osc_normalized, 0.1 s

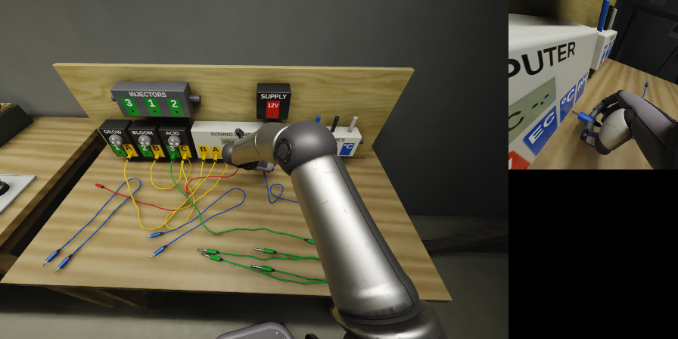R 624 -160 56, 52 -9 -85, -28 -96 -7, 2, tips 14 28 91, 15 47 92, 6 38 52, -9 37 47. Base. Head -12 48. Camera 129 -17 602, 66 -14 -74, -21 -98 0

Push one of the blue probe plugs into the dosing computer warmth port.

[0.011, -0.006, 0.001, -0.012, 0.006, 0.013, 1.00, 0.000, 0.000, 0.000, 0.000, 0.000, 0.000, 0.000, 0.000, 0.000, 0.000, 0.000, 0.000, 0.000, 0.000, 0.000, 0.000, 0.000]
